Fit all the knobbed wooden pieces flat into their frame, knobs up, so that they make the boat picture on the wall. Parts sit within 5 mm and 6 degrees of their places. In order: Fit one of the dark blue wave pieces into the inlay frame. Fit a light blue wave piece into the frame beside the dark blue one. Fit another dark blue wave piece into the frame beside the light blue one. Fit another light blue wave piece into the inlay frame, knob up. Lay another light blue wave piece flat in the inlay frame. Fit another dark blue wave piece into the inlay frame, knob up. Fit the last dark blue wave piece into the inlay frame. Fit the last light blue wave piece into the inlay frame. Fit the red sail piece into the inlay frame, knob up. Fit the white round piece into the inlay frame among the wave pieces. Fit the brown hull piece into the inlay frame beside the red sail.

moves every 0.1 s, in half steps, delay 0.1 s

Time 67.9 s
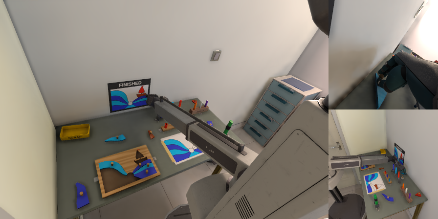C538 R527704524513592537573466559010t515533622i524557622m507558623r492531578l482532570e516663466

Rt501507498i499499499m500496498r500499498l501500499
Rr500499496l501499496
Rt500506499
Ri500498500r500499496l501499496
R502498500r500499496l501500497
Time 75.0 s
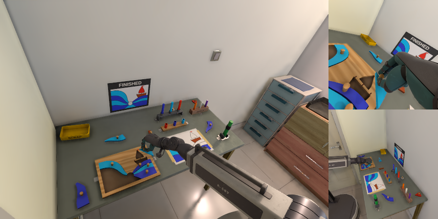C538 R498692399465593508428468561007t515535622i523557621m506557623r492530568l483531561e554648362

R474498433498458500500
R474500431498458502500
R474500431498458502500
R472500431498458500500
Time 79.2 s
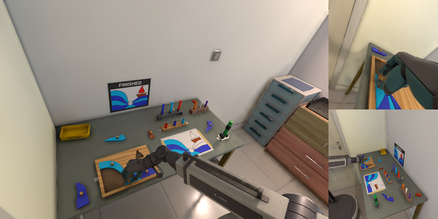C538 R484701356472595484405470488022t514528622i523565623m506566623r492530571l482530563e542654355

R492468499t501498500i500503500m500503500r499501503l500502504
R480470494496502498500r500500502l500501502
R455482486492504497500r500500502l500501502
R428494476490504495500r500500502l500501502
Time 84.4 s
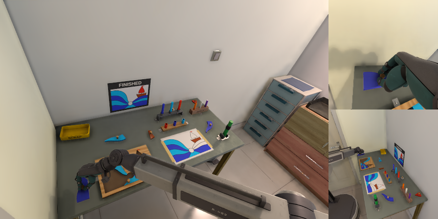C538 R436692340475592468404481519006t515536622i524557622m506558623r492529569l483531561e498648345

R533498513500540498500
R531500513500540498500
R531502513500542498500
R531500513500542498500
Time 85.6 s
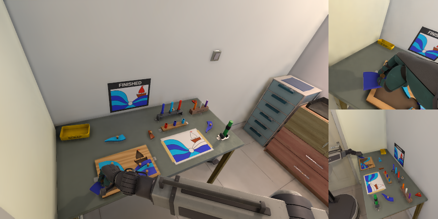C538 R455692347460592496454483587006t515536622i524557622m506558623r492529569l483531561e515646321

R531498513500542498500
R531500513500542498500
R531500513500542500500
R529500515500540498500
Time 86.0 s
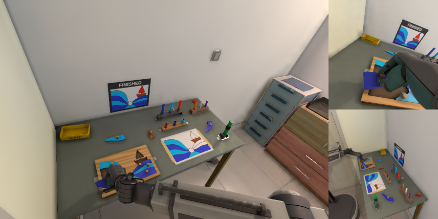C538 R461692350461592508481484597006t515536622i524557622m506558623r492529569l483531561e514646315

R527500514500540498500
R523506510500532498500
R517514508500522498500t501504499r500500498
R510528505500512498500
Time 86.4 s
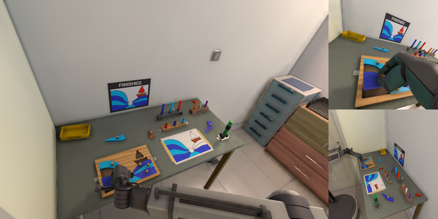C538 R467693352464592517506484599006t515536622i524557622m506558623r492529569l483531561e511646312

R504536504
R502532502
R502522502
R502510502
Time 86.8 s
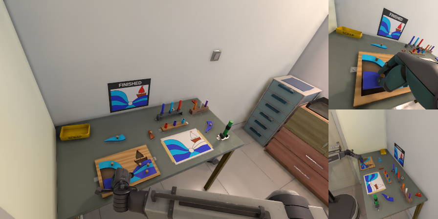C538 R467699352465592518509484598006t516536622i524557622m506557623r492529569l483531561e510652311

hold
R502500502
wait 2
R502500500498500498500
R502504500499498494500
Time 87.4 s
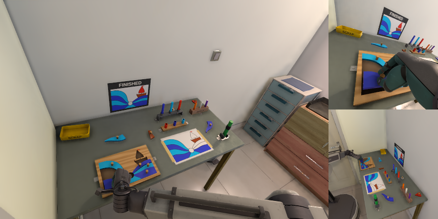C538 R467700352466592518509484598006t516536622i524557622m506557623r492529569l483531561e510653312

R500508500
R500510502
R502510502
R502508502
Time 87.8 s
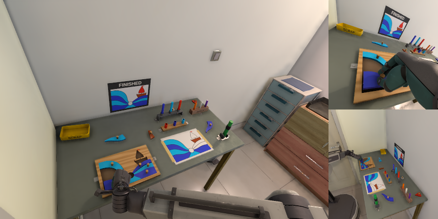C538 R467702352468593518508484598006t516536622i524557622m506557623r492529569l483531561e509654312

R500504498
R501500494
R501498492
R501498492
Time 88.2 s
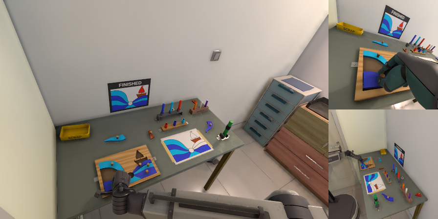C538 R467703351468593518508484598006t516536622i524557622m506557623r492529569l483531561e509655311

R501500492
R501502494
R500500496
Rt499502499i499497499
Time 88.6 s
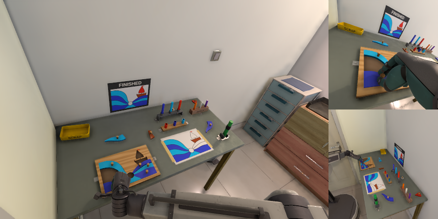C538 R467703350468593518508484598005t516537622i524557622m506559623r492529569l483531561e509655310

Rm500497499
hold
Ri499498499m500497499
Rt500501500i500499500m500499500r500500499
R500498500t500499500i501500500m500500499r500499500l501500500
Ri500501500m500501500r499500500l499500500
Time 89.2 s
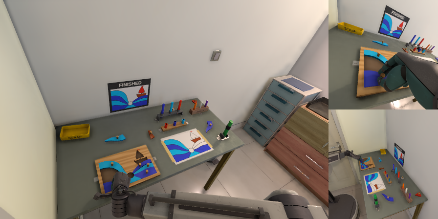C538 R467703349468593518508484598006t515537621i524558622m506559623r492529569l483531561e509655309

Rt500498500r500500499l499500500
R500496502i499501500m500501500r500501500l500500501
Rt500496500i500503500m500502499l501500500
R500492502t500493500i500511501m500506499r500501503l501501502
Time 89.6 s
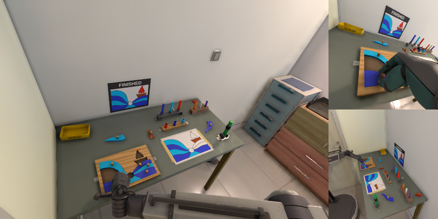C538 R467703349468593518508484598010t515536621i524559622m506562624r492529569l482531561e509655309

R502488502t500490500m500510499l500500502
R502478502i500507500m500507500r499501503
R502470504m500503500r499501503l500500505
R505466508r499501503l500500505
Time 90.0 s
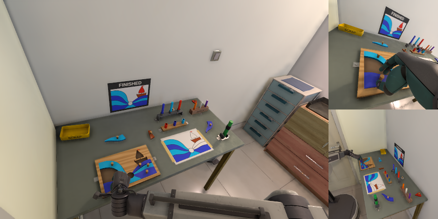C538 R467700349468593518508484598028t515527621i524570623m506570623r492530572l483531563e509652309

R510466519500502500500r500501503l500500505
R525478538500506500500r500500502
R539492556500508498500r500500502l500501502
R554498569502510498500l500501502
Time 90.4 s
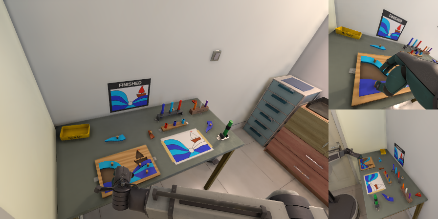C538 R469694353468593518509484598030t515525621i524570623m506570623r492531576l482531568e511647312

R564498576502510498500r500500501
R567498580502510498500l500501502
R569500580502510496500
R573500581502512496500
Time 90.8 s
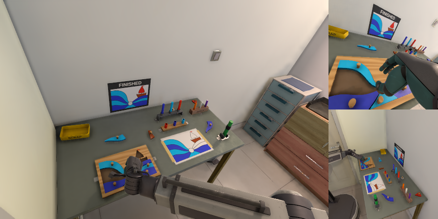C538 R482694369471593521516483597030t515525621i524570623m506570623r491531578l482532570e519647323

R573500581504512498500
R575500581504512498500
R577500581502512496500
R579500581502510496500
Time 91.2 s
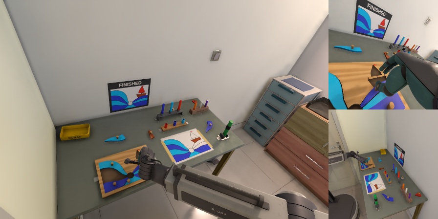C538 R497694386474593525523481595030t515525621i524570623m506570623r491531578l482532570e529647335

R581500581502510496500
R583500580502512498500
R583500580502512498500
R583500580502512496500
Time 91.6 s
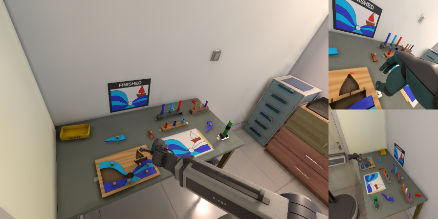C538 R514694403478594527530480593030t515525621i524570623m506570623r491531578l482532570e540647347

R585500580502510496500
R586500578502510496500
R586500576502512496500
R588500574502512496500
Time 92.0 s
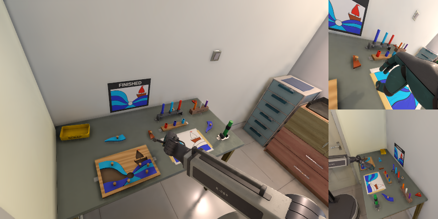C538 R532694419482594530536478591030t515525621i524570623m506570623r491531578l482532570e551648360

R590500574502510496500
R592500572502510496500
R592500572502512498500
R592500570502512498500
